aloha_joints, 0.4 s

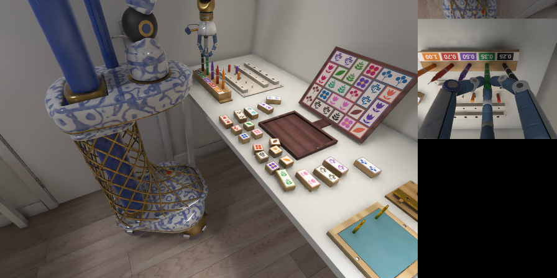R joints -10 19 19 129 -11 33 -24, 368 159 945, 0 1 -100, 49 87 1, 11, tips 0 -13 144, 11 7 145, -12 7 145. Torso joints 578. Base. Camera -57 -796 1312, 31 69 -65, 91 -42 -2
[-0.174, 0.326, 0.334, 2.255, -0.184, 0.578, -0.416, 0.08, 0.000, -0.013, 0.144, 0.011, 0.007, 0.145, -0.012, 0.007, 0.145, 0.578, 0.000, 0.000, 0.000]

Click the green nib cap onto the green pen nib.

[-0.165, 0.303, 0.343, 2.250, -0.169, 0.604, -0.429, 0.25, 0.000, -0.026, 0.146, 0.022, 0.013, 0.146, -0.022, 0.013, 0.146, 0.578, 0.000, 0.000, 0.000]
